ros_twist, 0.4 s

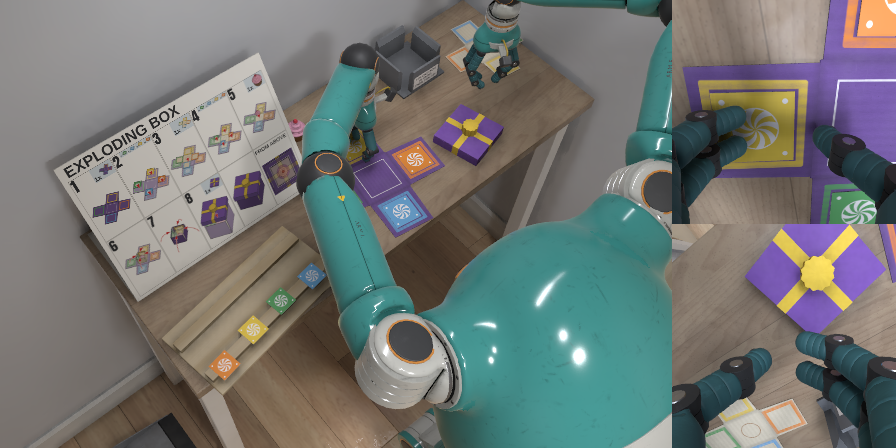R 522 -332 909, -1 0 -100, 43 90 -1, 16, tips 0 -17 145, 12 16 146, -12 16 146. L 590 -62 802, -6 1 -100, -99 11 6, 45, tips 0 29 145, 12 -34 147, -12 -34 147. Base. Camera -162 503 2021, 43 -29 -85, -56 -83 0

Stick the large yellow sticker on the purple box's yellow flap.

right_twist: {linear: {x: 0.000, y: 0.000, z: 0.000}, angular: {x: 0.00, y: 0.00, z: 0.00}}
right_gripper: {position: 0.016}
right_thumb: {thumb_x: 0.000, thumb_y: 0.000, thumb_z: 0.000}
right_index: {index_x: 0.000, index_y: 0.000, index_z: 0.000}
right_middle: {middle_x: 0.000, middle_y: 0.000, middle_z: 0.000}
left_twist: {linear: {x: 0.029, y: -0.007, z: -0.008}, angular: {x: 0.00, y: 0.10, z: 0.06}}
left_gripper: {position: 0.039}
left_thumb: {thumb_x: 0.000, thumb_y: 0.000, thumb_z: 0.000}
left_index: {index_x: 0.000, index_y: 0.020, index_z: -0.002}
left_middle: {middle_x: 0.000, middle_y: 0.019, middle_z: -0.002}
cmd_vel: {linear: {x: 0.000, y: 0.000}, angular: {z: 0.000}}
